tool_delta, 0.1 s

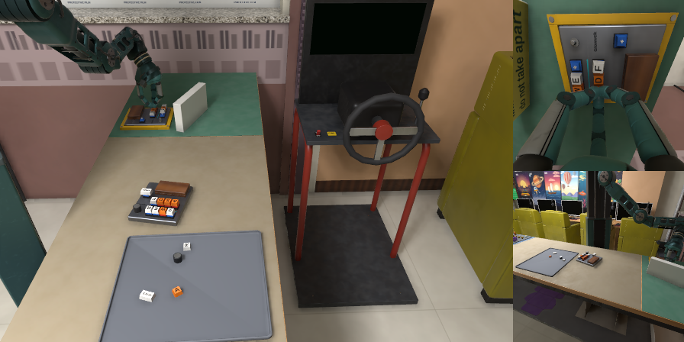R -384 643 1324, 0 100 1, -88 0 47, 0, tips 0 -6 153, 6 3 152, -7 4 153. Base. Camera 1495, 0 58 81, 100 -1 0

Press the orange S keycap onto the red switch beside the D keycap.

R501499512500501500547t500532477i464480465m537479464 B500500500
